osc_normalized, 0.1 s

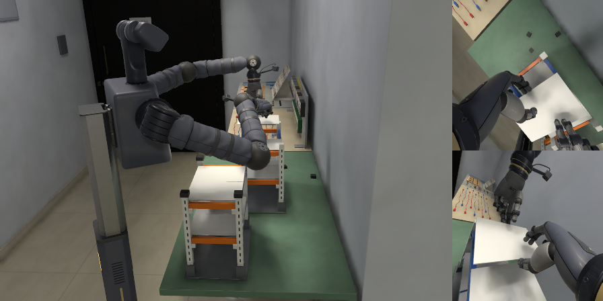R 582 119 387, 33 34 -88, 78 43 45, 41, tips 15 19 124, 24 74 125, 6 74 125, -10 40 66, -21 39 60. L 622 228 393, -30 -65 -70, -35 -60 71, 40, tips 15 -19 124, 23 -74 125, 7 -74 125, -10 -40 66, -21 -39 60. Base. Camera -176 -1412 903, 34 87 -36, 93 -37 -4

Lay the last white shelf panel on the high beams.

[0.034, 0.025, -0.065, 0.000, 0.000, 0.015, 0.47, 0.000, 0.000, 0.000, 0.000, 0.000, 0.000, 0.000, 0.000, 0.000, 0.000, 0.000, 0.000, 0.000, 0.000, 0.000, 0.026, 0.027, -0.066, 0.001, -0.001, 0.010, 0.23, 0.000, 0.000, 0.000, 0.000, 0.000, 0.000, 0.000, 0.000, 0.000, 0.000, 0.000, 0.000, 0.000, 0.000, 0.000, 0.000, 0.000, 0.000]
